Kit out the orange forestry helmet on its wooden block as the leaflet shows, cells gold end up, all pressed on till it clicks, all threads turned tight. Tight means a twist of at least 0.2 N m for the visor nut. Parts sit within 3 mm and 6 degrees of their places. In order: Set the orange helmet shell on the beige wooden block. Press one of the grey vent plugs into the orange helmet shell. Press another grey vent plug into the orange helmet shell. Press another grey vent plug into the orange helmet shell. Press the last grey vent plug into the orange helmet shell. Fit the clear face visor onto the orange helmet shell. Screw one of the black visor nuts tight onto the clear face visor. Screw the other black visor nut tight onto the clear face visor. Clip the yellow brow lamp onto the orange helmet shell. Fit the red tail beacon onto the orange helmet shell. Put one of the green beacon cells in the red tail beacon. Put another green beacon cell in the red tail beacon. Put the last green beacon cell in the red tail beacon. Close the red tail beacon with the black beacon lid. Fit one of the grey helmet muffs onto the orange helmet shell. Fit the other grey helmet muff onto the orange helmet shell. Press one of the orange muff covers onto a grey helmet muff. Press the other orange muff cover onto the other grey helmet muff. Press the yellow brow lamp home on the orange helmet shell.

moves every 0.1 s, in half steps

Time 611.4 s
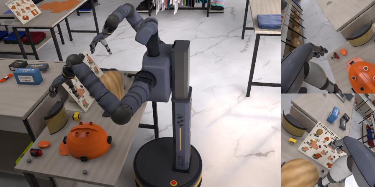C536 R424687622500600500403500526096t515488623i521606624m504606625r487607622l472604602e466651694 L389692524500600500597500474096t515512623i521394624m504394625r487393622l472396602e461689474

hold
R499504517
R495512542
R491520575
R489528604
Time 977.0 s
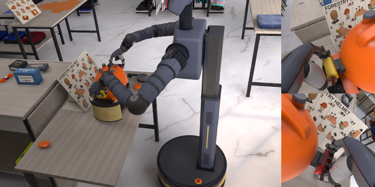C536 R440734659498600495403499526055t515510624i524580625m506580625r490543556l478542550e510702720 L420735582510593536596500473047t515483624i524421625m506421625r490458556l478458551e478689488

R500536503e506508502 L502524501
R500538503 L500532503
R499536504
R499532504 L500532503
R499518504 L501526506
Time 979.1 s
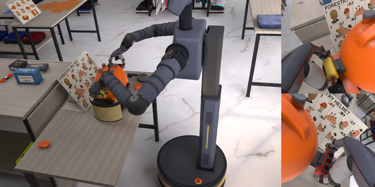C536 R440733659499600496403500526068t515503624i524587626m506587625r490543556l478541551e510701720 L420735583511593536596499473048t515483624i524421625m506421625r490458556l478458551e478689488

Rt500498500i500503500m500503500r500498507l501498506
Rt500502500r500499504l501499503
R500498500r500500504l500500502
R500484500t500502500r500500502l500500502
R500470500r500500502l501499502
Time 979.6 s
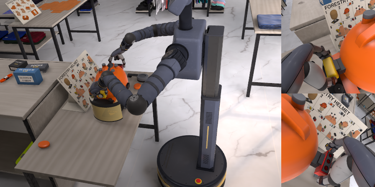C536 R440732659499600496403500526073t515502624i524590626m506590625r490541563l478540557e510700720 L420735583511593536596499473048t515483624i524421625m506421625r490458556l478458551e478689488

R500464500r500500502l501499503
R501466498r500500502
R501478498r500499501
Rr500499501
hold
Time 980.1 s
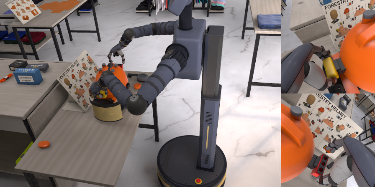C536 R440725659499600496403500526072t515503624i524590626m506590625r490540566l479539560e508698720 L420735583511593536596499473048t515483624i524421625m506421625r490458556l478458551e478689488

Lt506454482r500499500
hold
Rt500499500i499502500m500495499
Rt500494500i496508500m499474490
Rt500489500i493512499m499460472
Rt500487499i493512498m500463457
Rt500491499m501480465
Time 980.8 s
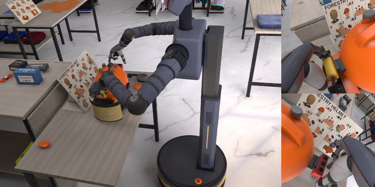C536 R440725659499600496403500526070t515490624i517604624m505546589r490540566l479539560e508698720 L420735583511593536596499473048t515483624i524421625m506421625r490457556l478458551e478689488

Rm500494483
Rm501499491
hold
R498498503t500508501i500496501
R484486513500496500500t500516501i500489501
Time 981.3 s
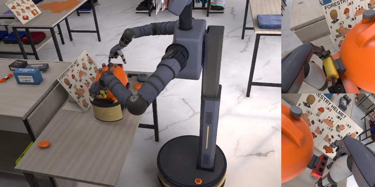C536 R440725659499600496403500526065t515493624i516603625m506544575r490540566l479539560e508698720 L420735583511593536596499473048t515483624i524421625m506421625r490457556l478458551e478689488

R472478529502488501500t500515501i500488501
R470508553502468501500t500512500i500487500e538490536
R478546572502448504500t500513500i500487500
R488568567502436504500t500514500i500487500
R492574552501434506500t500513500i500487500
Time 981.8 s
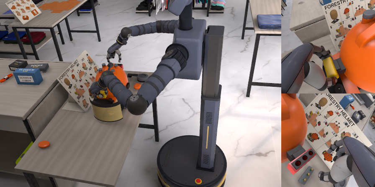C536 R434733673499600497401498484032t515515625i516581625m506544575r490540566l479539560e519697728 L420735583511593535596499473048t515483624i524421625m506421625r490457556l478458551e478689488

R496578537501434506500t500510500i499488500
R502580530499432507500t500508500i500488500
R513580523499434507500t500501500i500496500 L500500500
R524584514499434507500t501510498i501489498m500500498r500500499l500501499
R535594505498434506500t500502500i500497500m500499500r499500500l500501500
